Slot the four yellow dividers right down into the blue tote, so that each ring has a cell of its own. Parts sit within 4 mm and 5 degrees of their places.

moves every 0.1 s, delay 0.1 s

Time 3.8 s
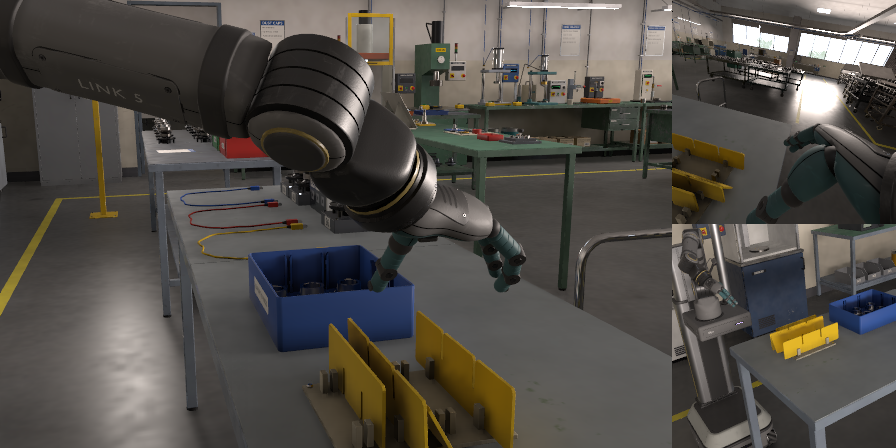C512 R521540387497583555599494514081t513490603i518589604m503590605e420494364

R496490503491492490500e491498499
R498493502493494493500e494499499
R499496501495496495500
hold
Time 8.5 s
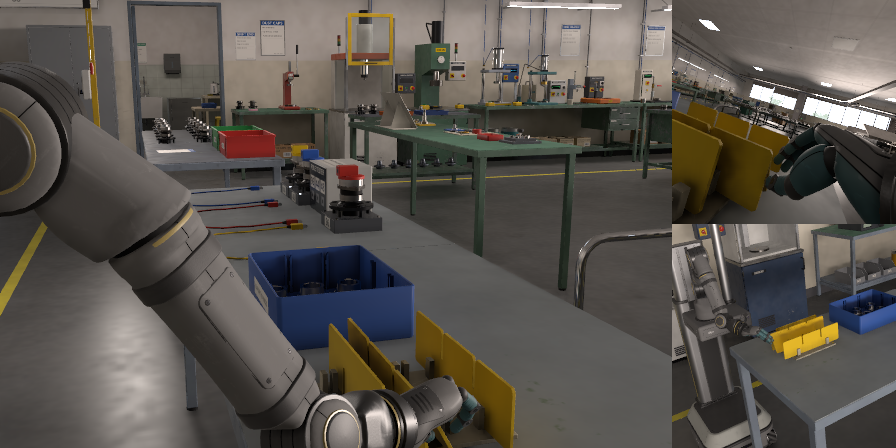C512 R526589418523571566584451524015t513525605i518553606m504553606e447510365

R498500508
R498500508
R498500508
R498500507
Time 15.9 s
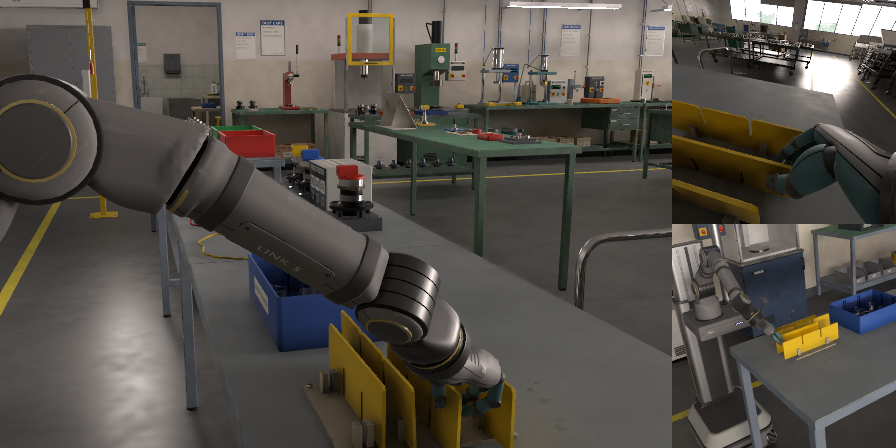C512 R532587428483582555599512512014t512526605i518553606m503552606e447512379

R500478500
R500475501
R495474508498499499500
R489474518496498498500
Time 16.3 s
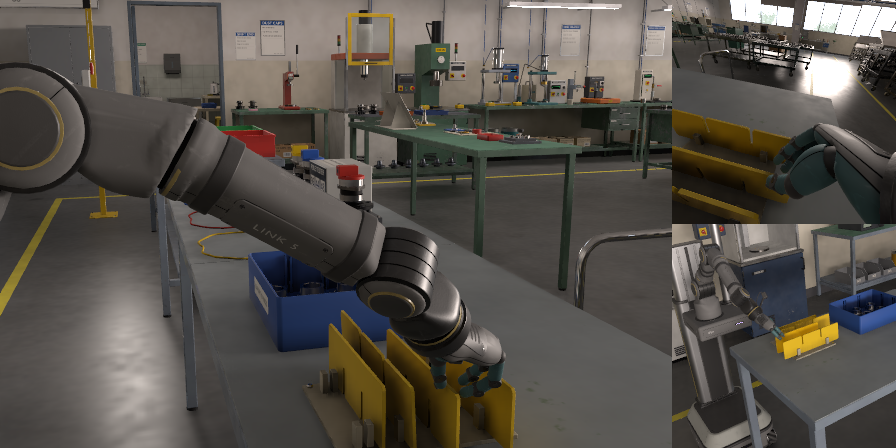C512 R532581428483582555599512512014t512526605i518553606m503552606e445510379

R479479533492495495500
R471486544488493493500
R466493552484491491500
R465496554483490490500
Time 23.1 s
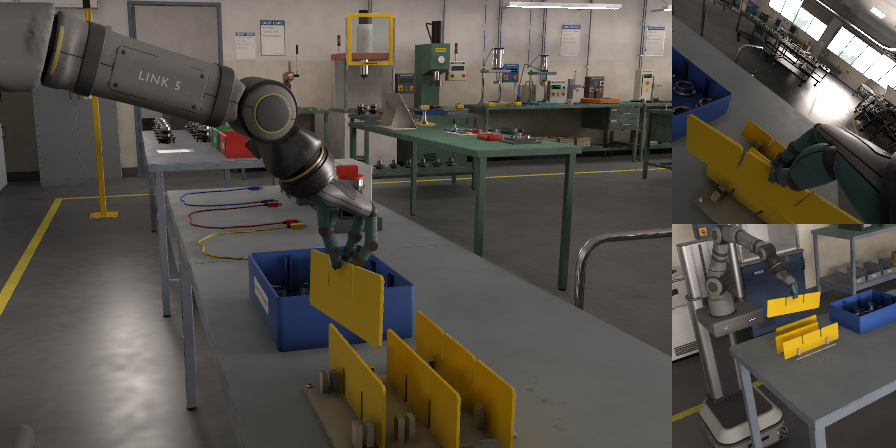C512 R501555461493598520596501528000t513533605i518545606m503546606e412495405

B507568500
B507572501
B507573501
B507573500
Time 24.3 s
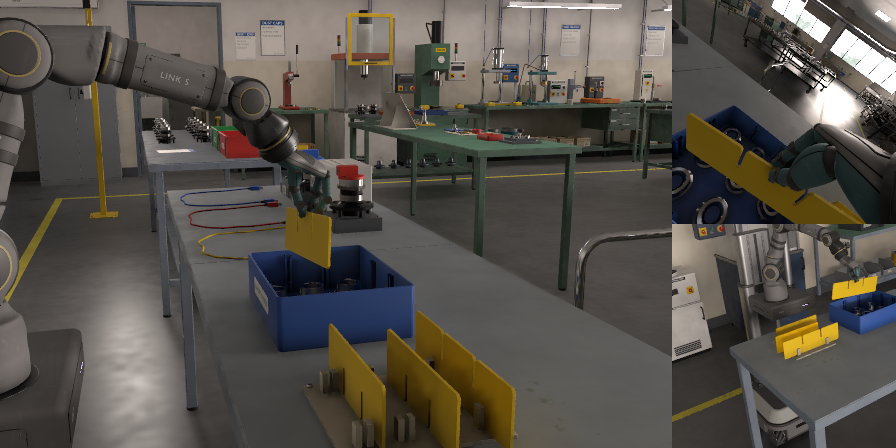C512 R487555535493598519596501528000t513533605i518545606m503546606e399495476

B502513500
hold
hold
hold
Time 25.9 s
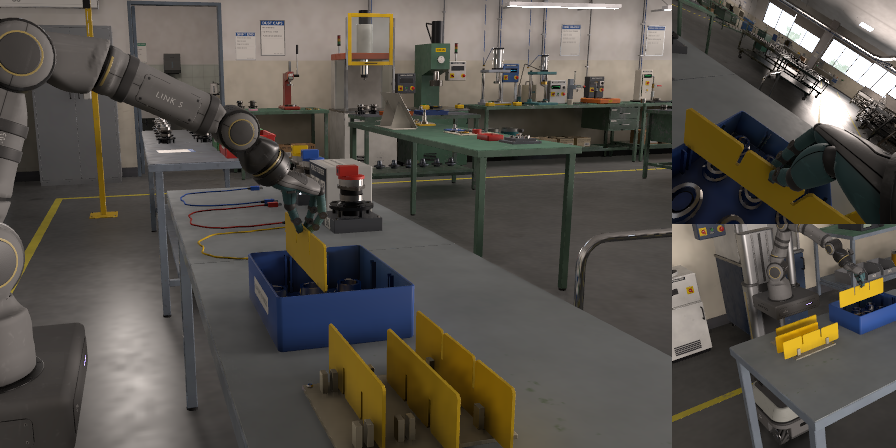C512 R486563541499596527596493526000t512533605i518545606m503546606e397495482

R500505500503500501500
R500507499504500501500
R500507498505500502500
R501507498
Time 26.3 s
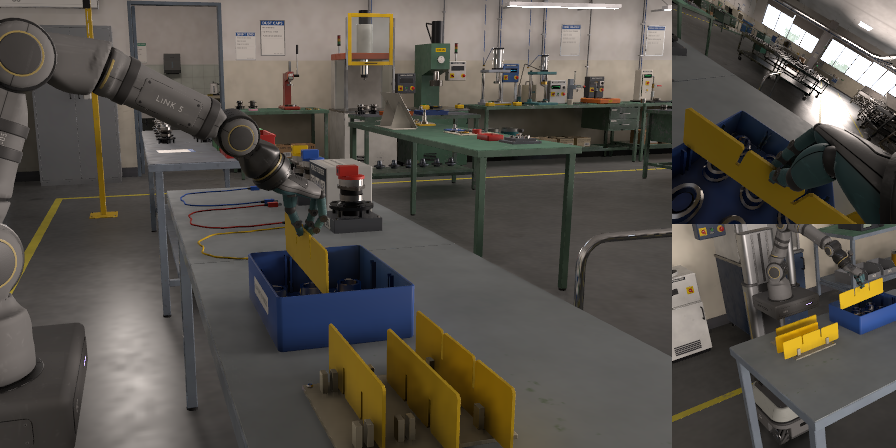C512 R486564540499595530596493525000t512533605i518544606m503546606e398495481

R501508497503500502500
R501508498
hold
hold
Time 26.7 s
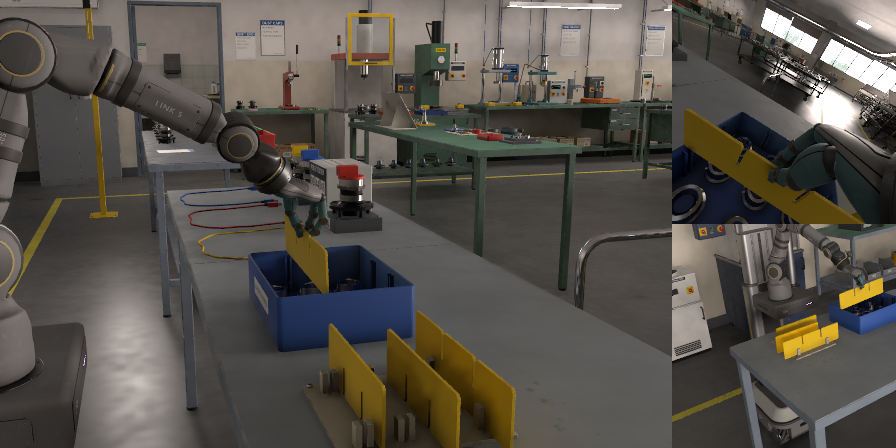C512 R486565540498594533597493525000t514533605i518544606m503545605e399495480

hold
hold
R500498500499500500500
R500491500497499500500
R500485502495499499500
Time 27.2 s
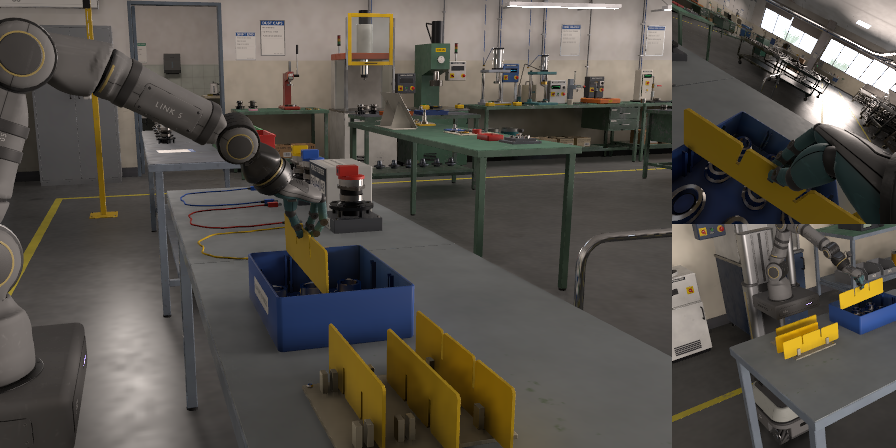C512 R486565540498594533597493525000t514533605i518544606m503545605e398495480

R500481503494499499500
R499485502495500499500
R500491501
hold
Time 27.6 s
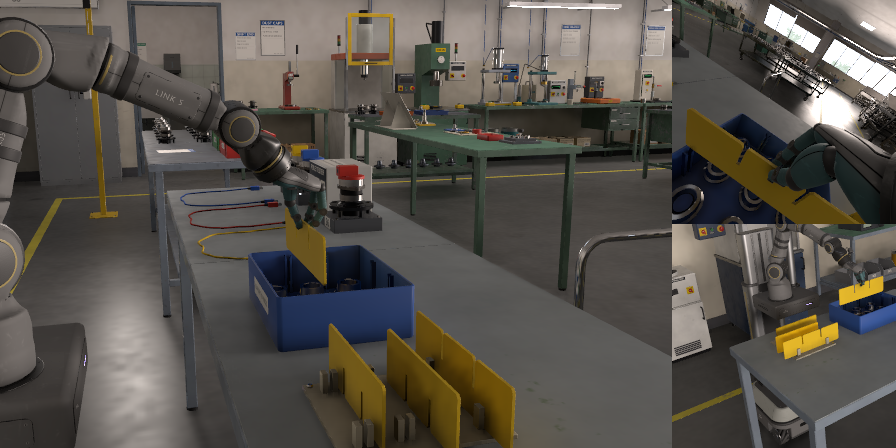C512 R486561540498596527596494527000t514533605i518545606m503545606e397495481

hold
hold
R501500499498500500500
R501501498496500500500
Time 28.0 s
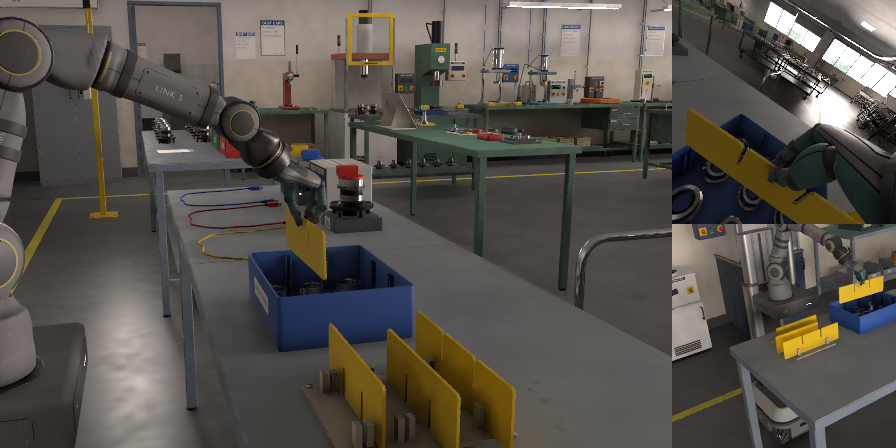C512 R486560540499596527596494526000t514533605i518545606m503545606e397495481

R501504498496500500500
R501508499
R501511499t500510496
R501511500
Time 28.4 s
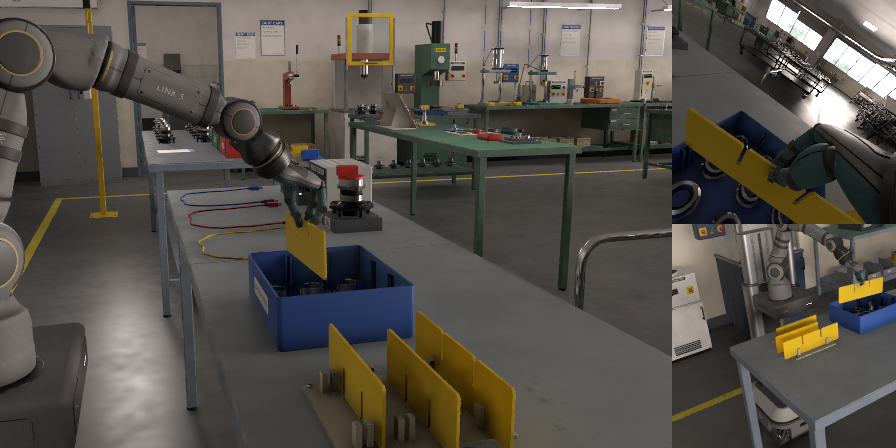C512 R486561540499597523596495527000t514533605i518545606m503545606e397495482

R500508501
R500505502
R500504501501500500500
R500504499503500501500
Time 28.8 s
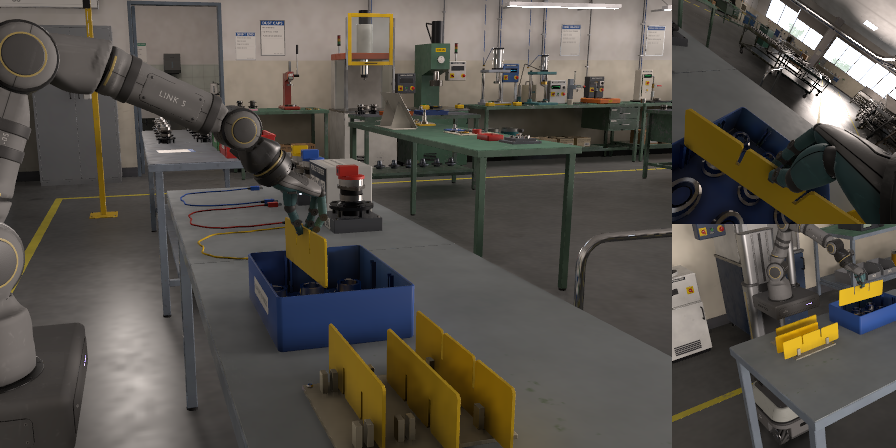C512 R486564541499597523596495526000t513533605i518545606m503545606e398495483

R501505497504500501500
R502505496505500501500
R502506495504500501500
R501505496504500501500
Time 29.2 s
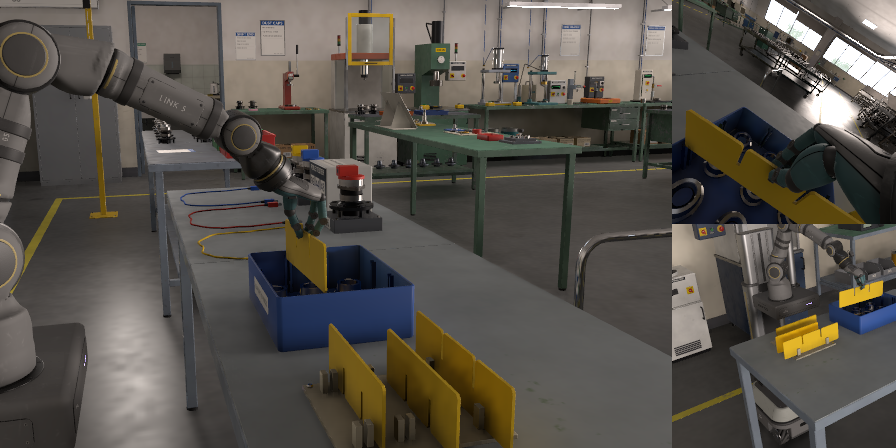C512 R486566540498596527596495526000t513533605i518545606m503545606e399495482

R501504497
hold
hold
hold
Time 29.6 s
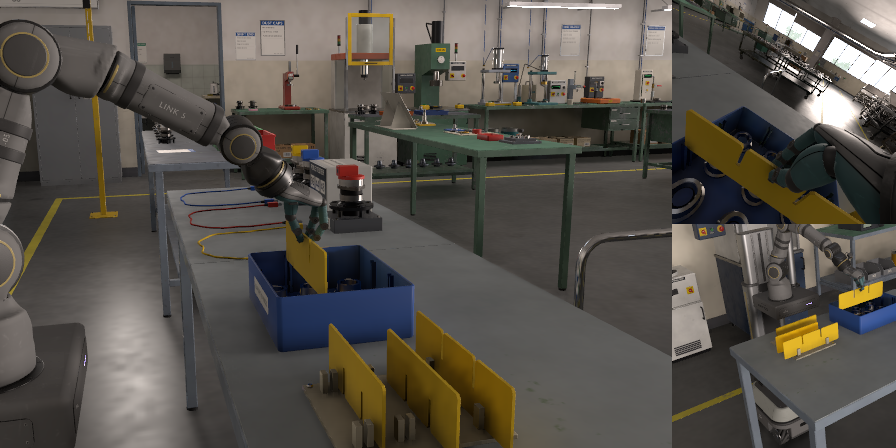C512 R486567540497596529596495526000t513533605i518545606m503545606e399495481

hold
R500504499501500500500
R499509499502500499500
R499516498
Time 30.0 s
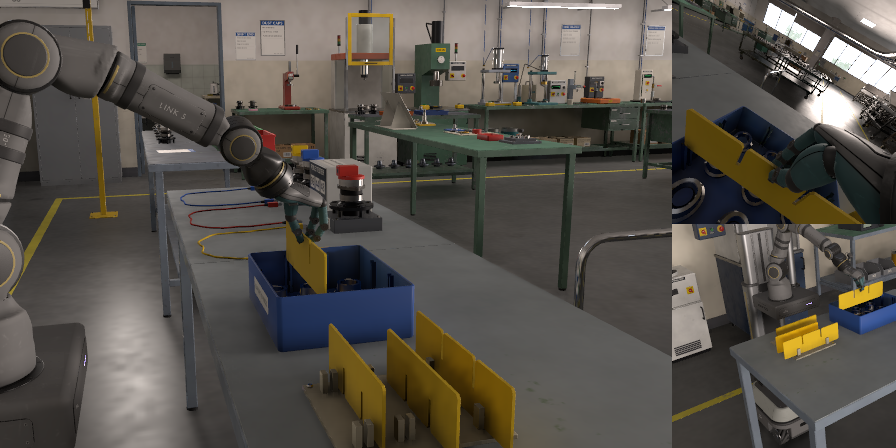C512 R486568540497595530596495526000t513533605i518545606m503545606e399495481

R500521498
R500526499
R501529499
R500528499
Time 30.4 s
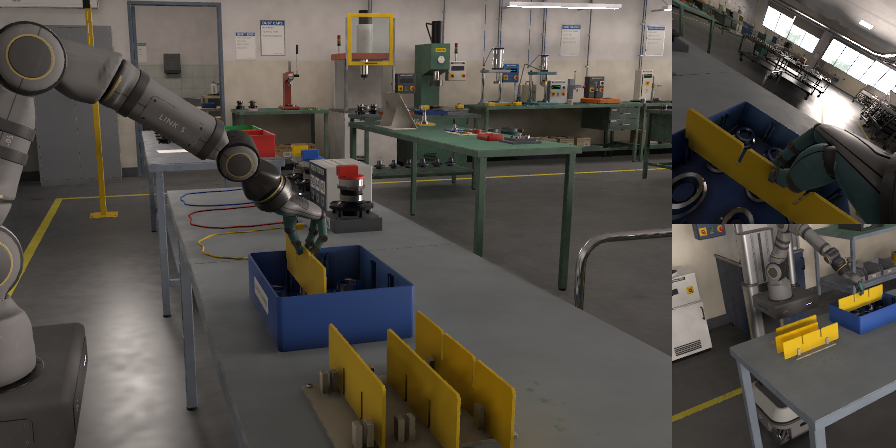C512 R486574539498595531596493526000t513533605i518545606m503545606e401496482

R500525499t499510497i499494498
R500519499
R500514499
R501509499
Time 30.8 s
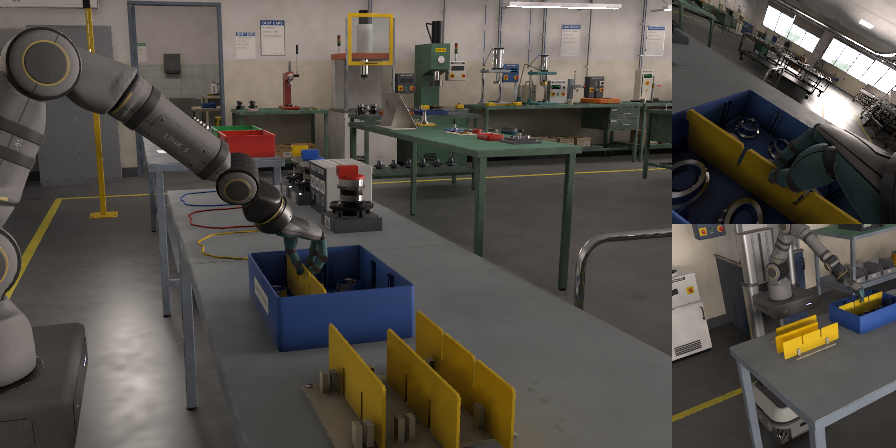C512 R486582539498595531596494526000t513533605i518545606m503545606e405497482

hold
hold
hold
hold
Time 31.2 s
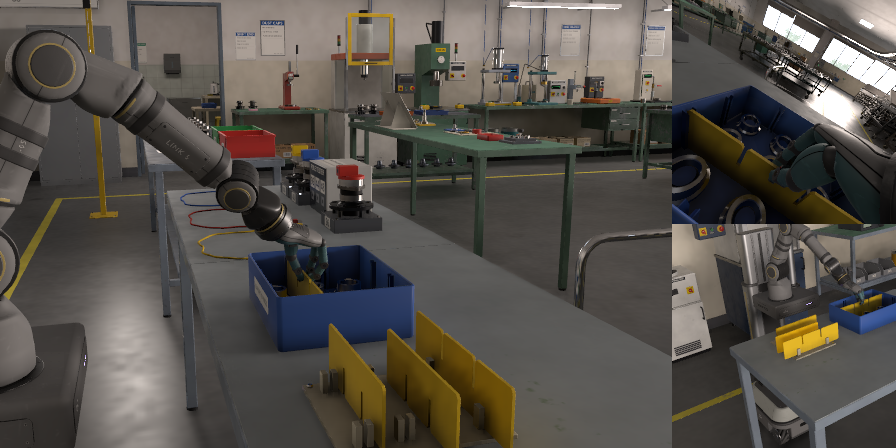C512 R486584539498595531596493526000t513533605i518545606m503545606e407498482

R500500500t500505498i500497499m500499499
R500497500t500499500i500499500m500499500
R500489500i500501500m500501500
R501479498t500499500i500502500m500502500
R506466491497500499500t500498500i500503500m500503500
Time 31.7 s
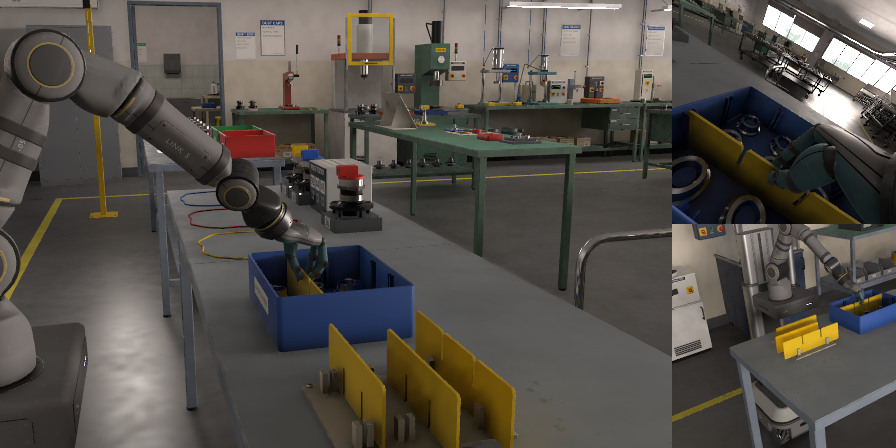C512 R486583539498595531596494526003t513531605i518546606m503546606e406498482

R512460481493501499500t500498500i500503500m500503500
R522465467489501498500t500493500i500508500m500507500
R530476455485501498500t500495499i500506499
R536487446483500497500
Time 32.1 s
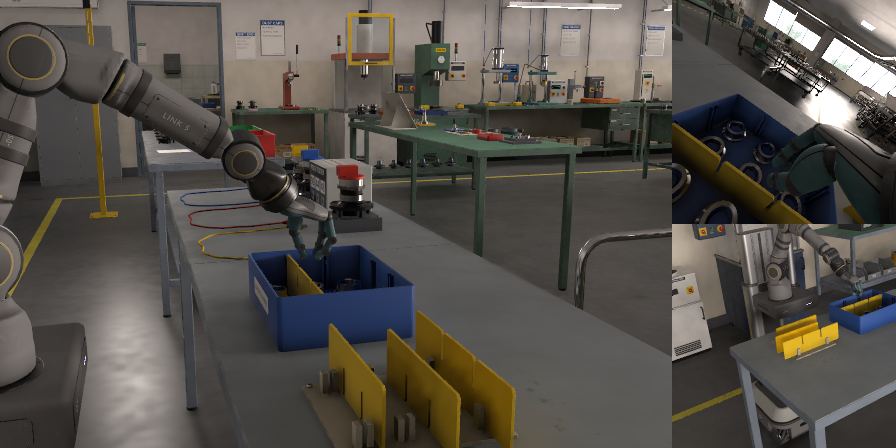C512 R490572533500597524596494526012t513527605i518551606m503552606e401496482

R538494442481500496500m500501500
R539498440480500496500
R539499441480500496500
R539500441479500496500
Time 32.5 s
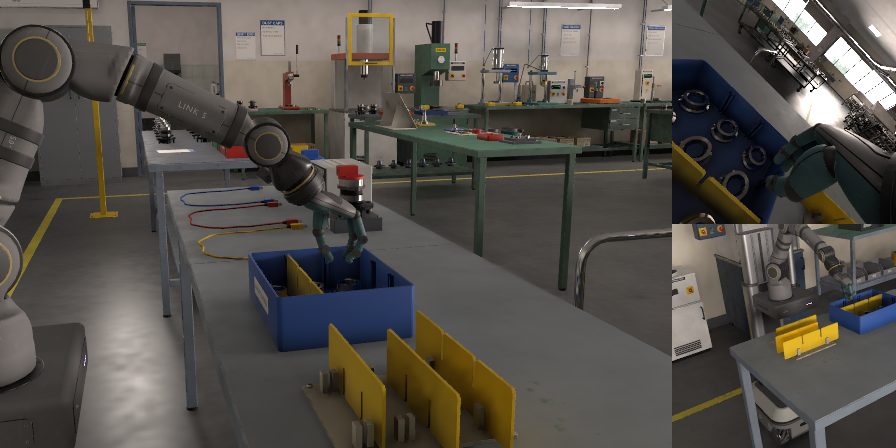C512 R502570515503600504596496527016t513525604i518554605m503554606e404497482

R538500441479500496500
R538500441478501496500
R538501441479501496500e524516510
R539501441479500495500
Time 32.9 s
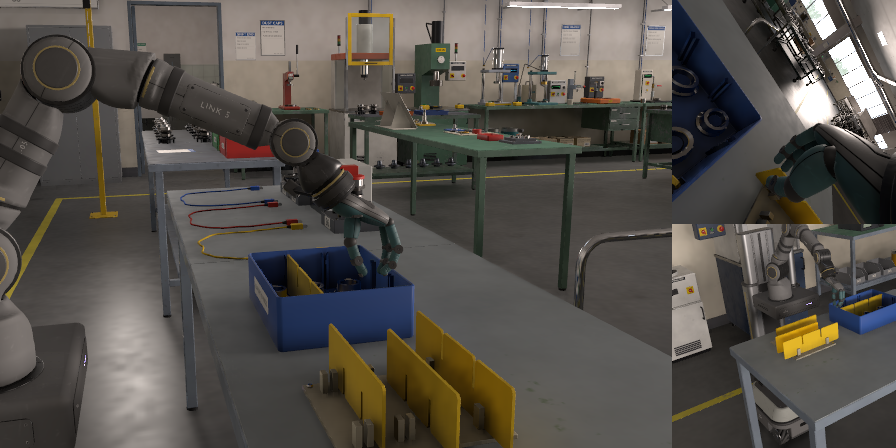C512 R514570496507598481596498527016t513525604i518554605m503554606e411500484

R539501441480500495500
R538503441481500496500
R538505441482500496500
R536510444484500497500
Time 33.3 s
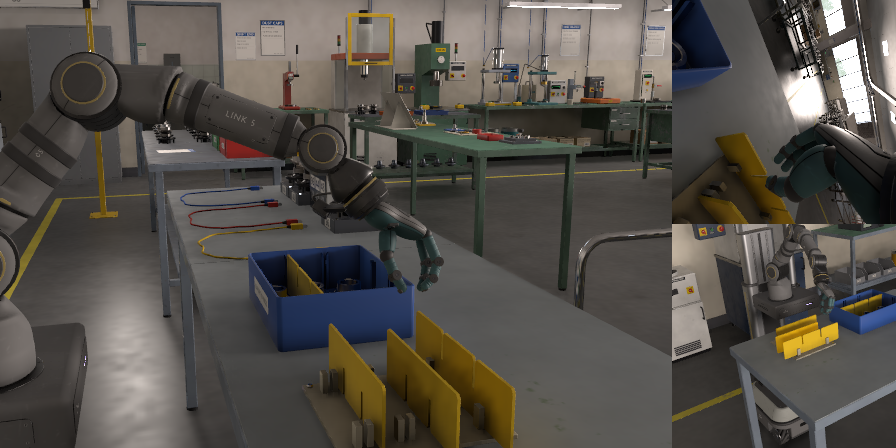C512 R527570477512591461596499528016t513525604i518554605m503554606e420506486

R533514449487500497500
R523519463491500498500
R515520476
R507515488
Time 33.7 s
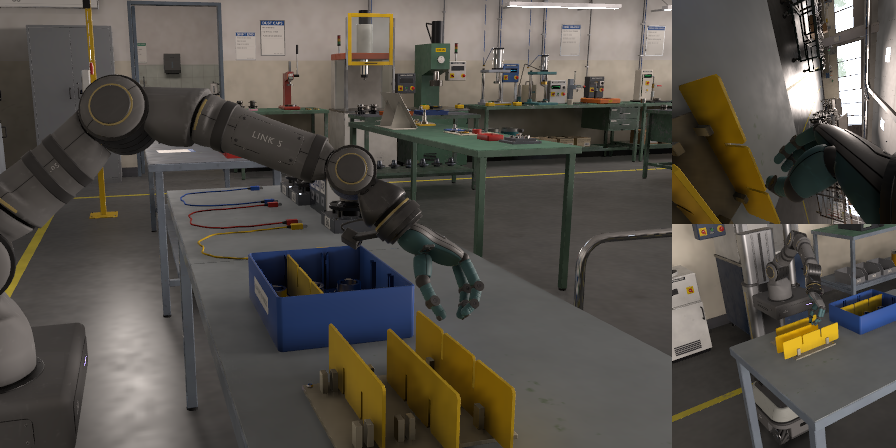C512 R537574461514585449596501528016t513525604i518554605m503554606e429514484

hold
hold
R500501500
hold
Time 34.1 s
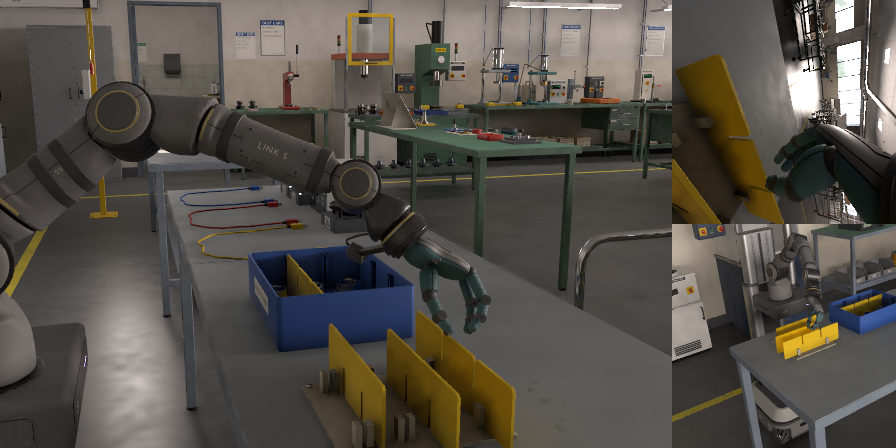C512 R538578459515584448596500528016t513525604i518554605m503554606e431516483

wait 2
R500505500
R500510501
R500515501
R500517501500500499500
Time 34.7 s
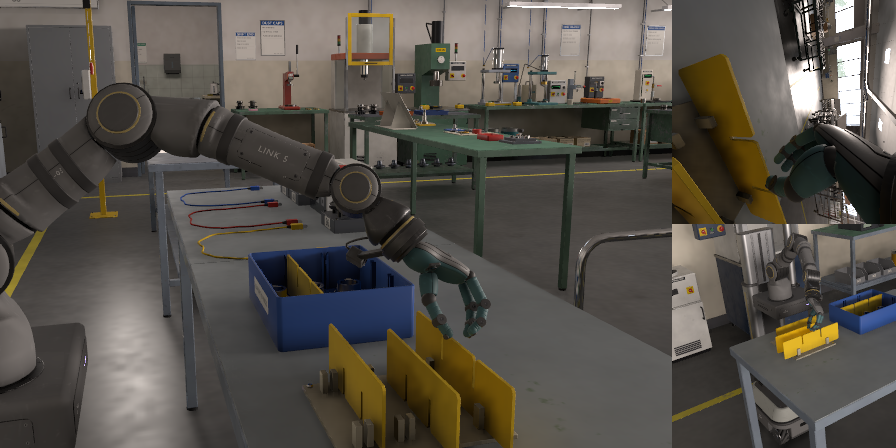C512 R538579460515584448596501528016t513525604i518554605m503554606e432516483

R500517500
R500516499
hold
R500506499
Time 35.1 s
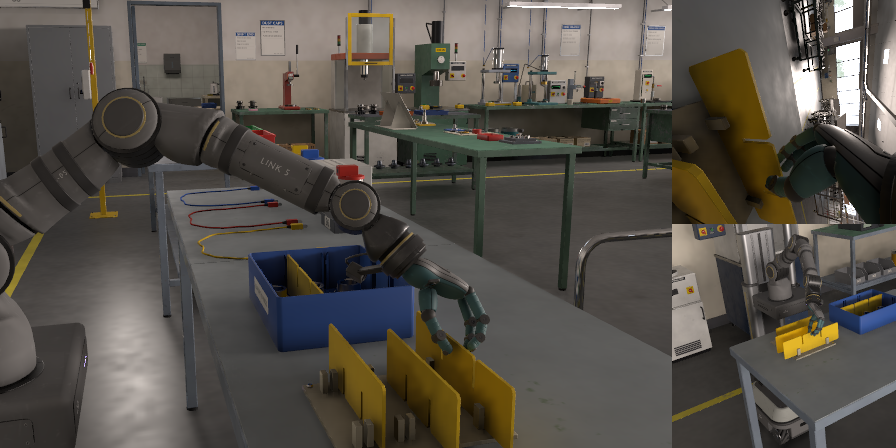C512 R538585460515584448596500528016t513525604i518554605m503554606e433518484

hold
hold
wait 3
Rt500502501i500498500m501497500
Rt500504501i500495500m501494500
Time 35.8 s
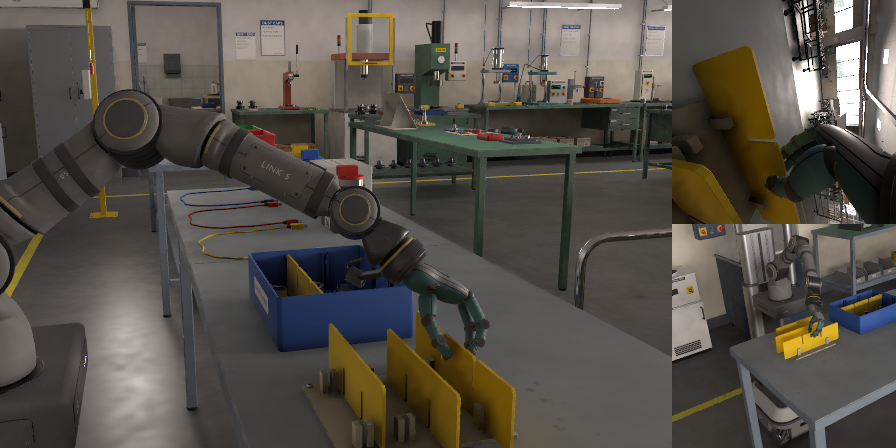C512 R538586460515584448596500528016t513525604i518554605m503554606e433518485

Rt500505500m500494500
Rt500506500i500495500m500494500
Rt500506500i500495500m500494500
Rt500505500i500495500m500494500
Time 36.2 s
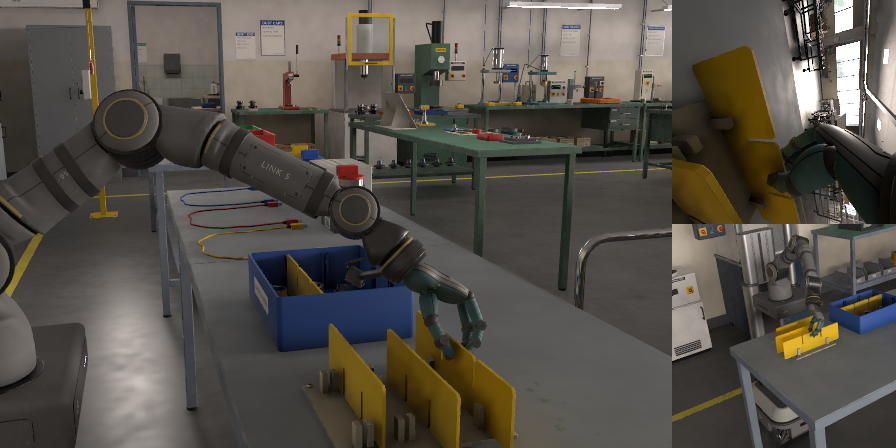C512 R538586460515584448596500528006t513529605i518549605m503548606e433518485

R500498500t500503500i500494500m500499500
R500491500t500505498i500498499m500498498
R500482500t501509497i499497498m500497498
R501470499t501510496i499496497m500496498
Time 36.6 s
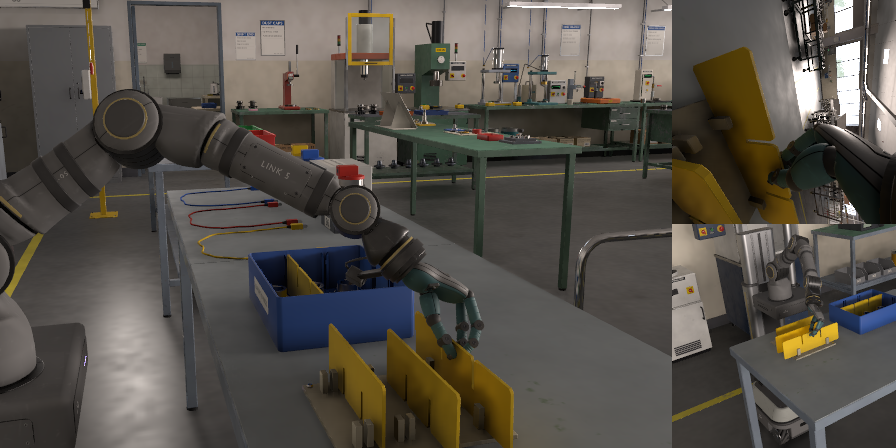C512 R538585460515584448596500528001t513531605i518545606m503545606e433518484

R500461500
R499450504
R495444512
R489447527
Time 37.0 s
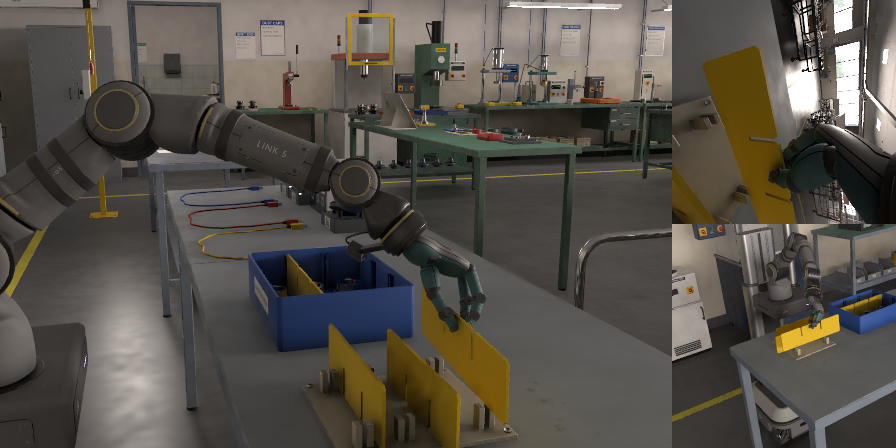C512 R538575460515584448596500528000t513533604i518546605m503545606e431515483

R483456541501500500500
R478470554
R476481560502499500500
R474491563
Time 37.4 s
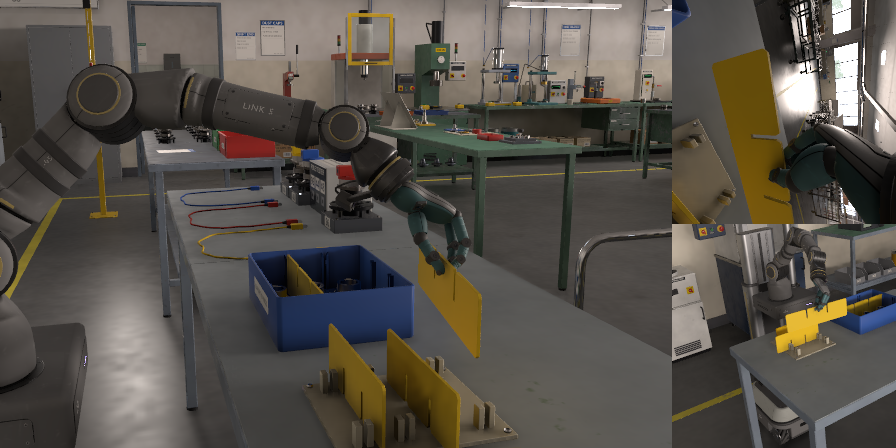C512 R534560471516584448596499528000t513533604i518546605m503545606e424510486

R474496564502499500500t500507498i500494498
R473498564
R474499565502499500500e479501526
R474499564502499501500
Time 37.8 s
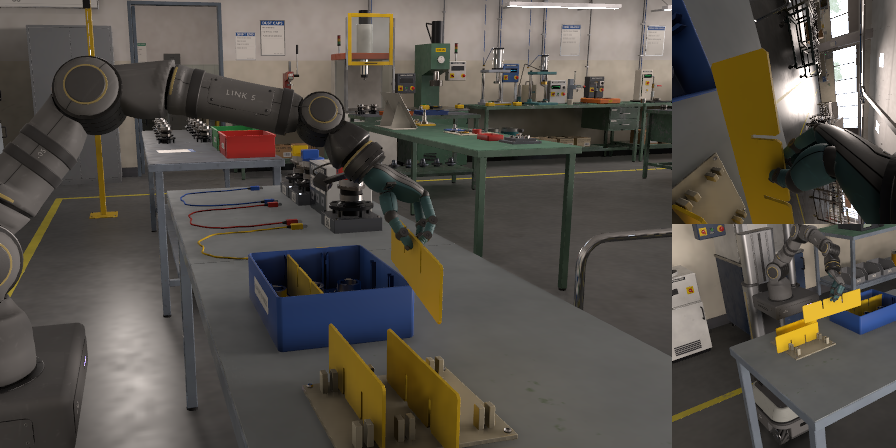C512 R525558491516585450596499529000t513533604i518546605m503545606e416507494

R474499565
R473499565502499500500
R473500565502499500500
R473500564502499500500
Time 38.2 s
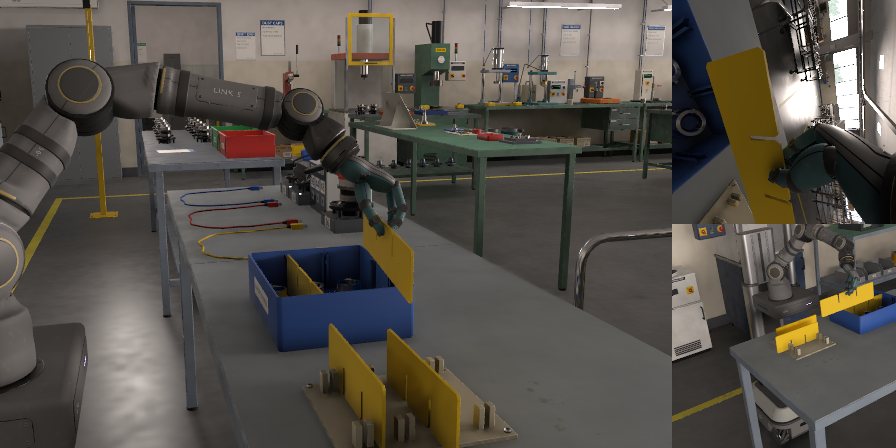C512 R517557512516586452595498530000t513533605i518546605m503545606e410509501

R474500564
R475501561502500500500
R477503557502500500500
R482505545
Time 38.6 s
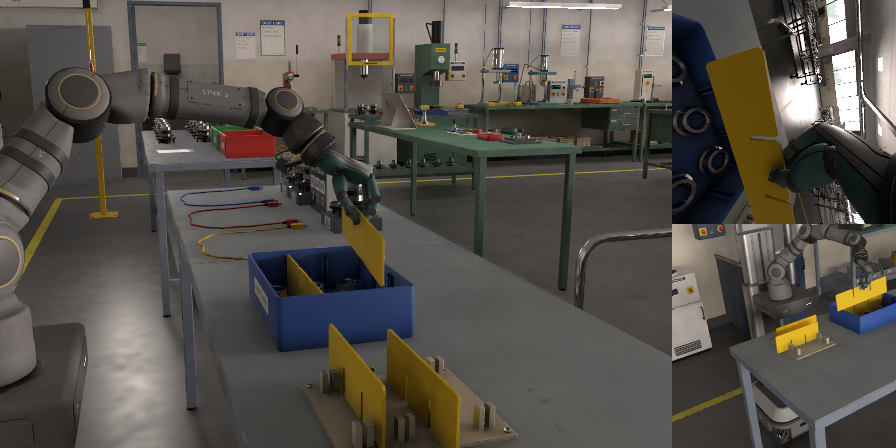C512 R508558532517587453595498531000t513533605i518546605m503545606e406512508

R487507532
R493506518
hold
hold
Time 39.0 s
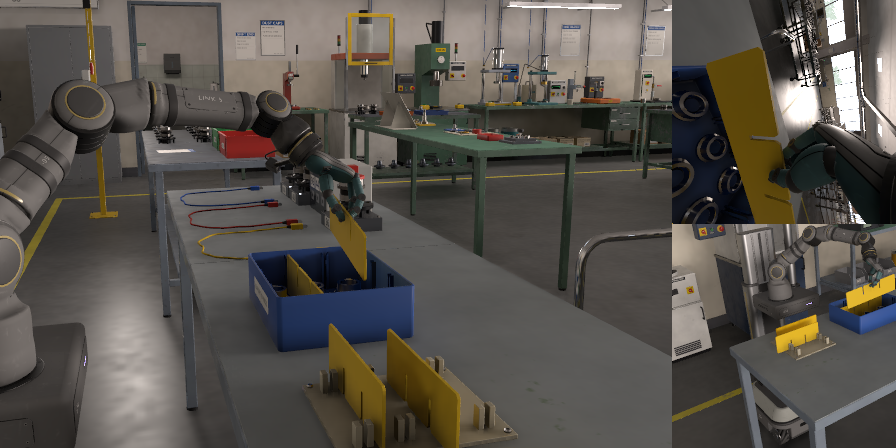C512 R503559545517587454595497530000t513533605i518546605m503545606e406516512

hold
R500499499
hold
R500500499500498500500
R500501499499496501500
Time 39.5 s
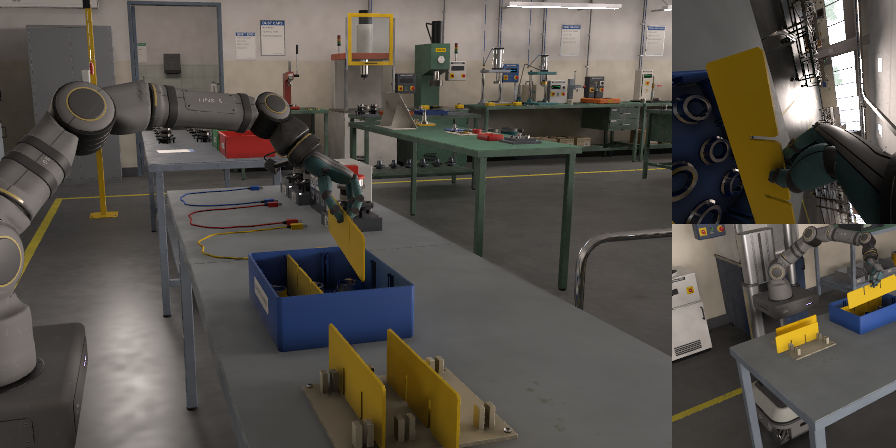C512 R503560545517587455595497531000t513533605i518546605m503545606e406516512

R500503499498495501500
R500504498498494502500
R501503498498495501500t499508497m501496498
R501501499499496501500
